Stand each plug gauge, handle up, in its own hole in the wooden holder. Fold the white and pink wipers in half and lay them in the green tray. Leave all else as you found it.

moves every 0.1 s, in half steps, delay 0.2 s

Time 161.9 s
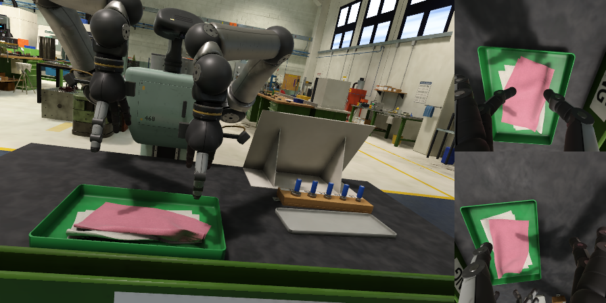C515 R436545413499600505491495599126t500425645i523602629m500574647r477602629e375463456 L492558396500600501509501400049t500534645i523400631m500467647r477401632e530476458

L495452583t500513500m500488500e521462550
L498460569504500501500t500513500m500488500
L498472549t500513500m500488500
L498484527503500500500t500514500m500488500
Lt500513500m500488500
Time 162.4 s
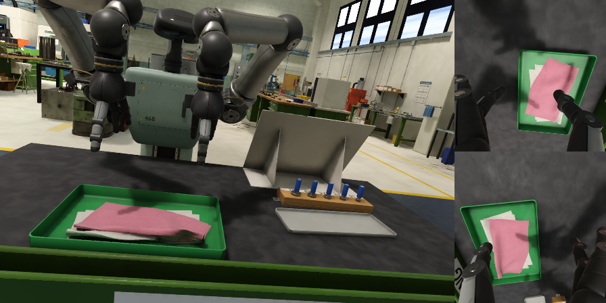C515 R436545414499600505491495599126t500425645i523602629m500574647r477602629e375463456 L491545417499600504509504401084t500551645i523400631m500449647r477401633e538464473

Lt500513500m500488500
L499500501t500510500m500489500
Lt500509500m500490500
Lt500506500
Lt500505500m500497500
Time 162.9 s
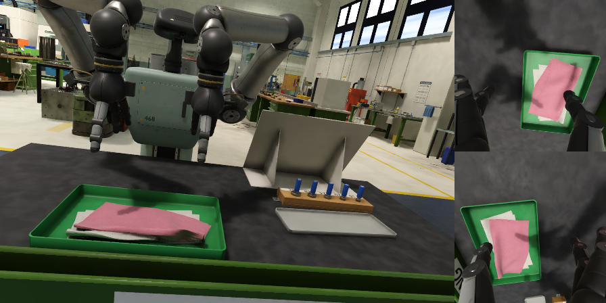C515 R436545413499600505491495599126t500425645i523602629m500574647r477602629e376463456 L491544419500600505509505401120t500569646i523400631m500431647r477401633e539463475

Lt500504499
hold
hold
hold
hold
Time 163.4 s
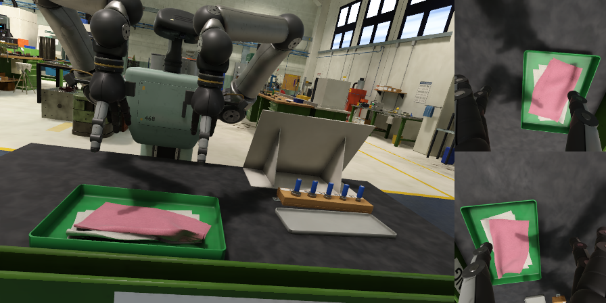C515 R436545413499600505491495599126t500425645i523602629m500574647r477602629e375463456 L491544419500600505509505401126t500575645i523400631m500426647r477401633e539463475

hold
hold
hold
hold
hold
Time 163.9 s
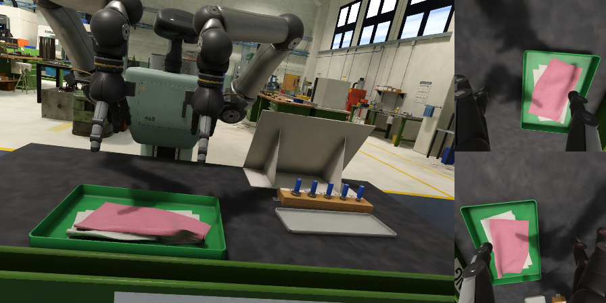C515 R436545413499600505491495599126t500425645i523602629m500574647r477602629e375463456 L491544419500600505509505401126t500576645i523400631m500426647r477401633e539463475

hold
hold
hold
hold
hold
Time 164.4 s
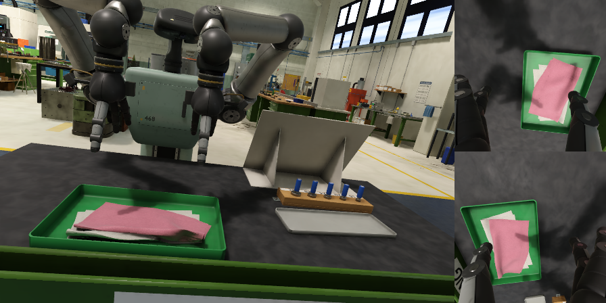C515 R436545413499600505491495599126t500425645i523602629m500574647r477602629e375463456 L491544419500600505509505401126t500576645i523400631m500426647r477401633e539463475

done
